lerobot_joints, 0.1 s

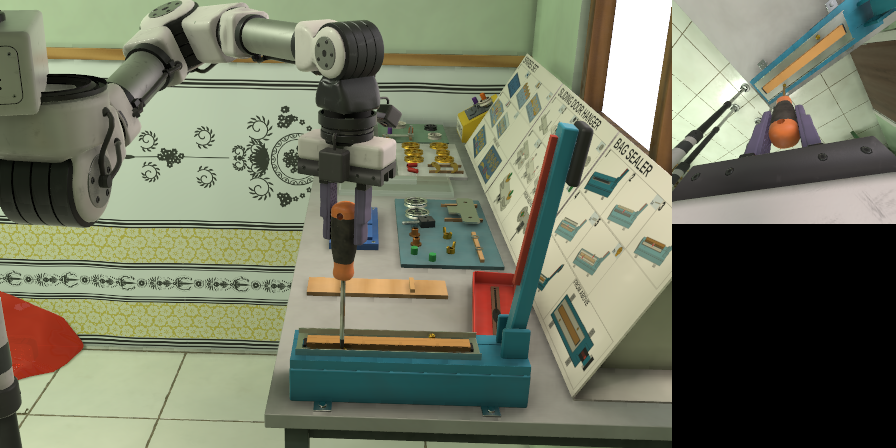R joints -66 106 73 131 66 92 -116, 576 -21 1056, 0 0 -100, 75 -66 0, 31. Torso joints 664. Base. Camera 311 -921 1423, 25 90 -36, 96 -27 1
{"j1.pos": -65.9, "j2.pos": 106.5, "j3.pos": 73.0, "j4.pos": 130.8, "j5.pos": 66.5, "j6.pos": 91.7, "j7.pos": -116.4, "grip.pos": 29, "t1.pos": 663.6, "forward.pos": 0.0, "left.pos": 0.0, "turn_left.pos": 0.0}

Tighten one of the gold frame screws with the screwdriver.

{"j1.pos": -64.2, "j2.pos": 101.4, "j3.pos": 71.8, "j4.pos": 130.9, "j5.pos": 69.0, "j6.pos": 95.8, "j7.pos": -86.2, "grip.pos": 20, "t1.pos": 663.0, "forward.pos": 0.0, "left.pos": 0.0, "turn_left.pos": 0.0}
